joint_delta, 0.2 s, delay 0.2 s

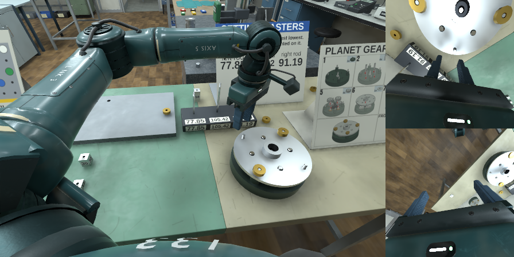R joints -15 135 38 100 -45 95 -147, 382 -291 334, 0 0 -100, 0 100 0, 110. L joints 94 30 -89 90 -87 92 -45, 499 119 113, 1 0 -100, -97 25 -1, 38. Torso joints 371. Base. Head 30 43. Camera 101 42 444, 63 37 -69, 51 -86 0

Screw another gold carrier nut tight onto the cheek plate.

L500709506671507515646504 B500500500 E500500
